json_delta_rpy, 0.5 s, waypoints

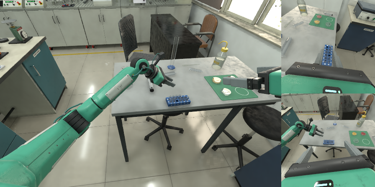R 474 -246 375, 77 32 -54, 43 -90 8, 110. L 697 -83 153, 23 -79 -57, -96 -28 0, 30. Base. Camera 137 9 597, 71 9 -70, 13 -99 0

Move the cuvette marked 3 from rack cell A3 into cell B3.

{"done": true}
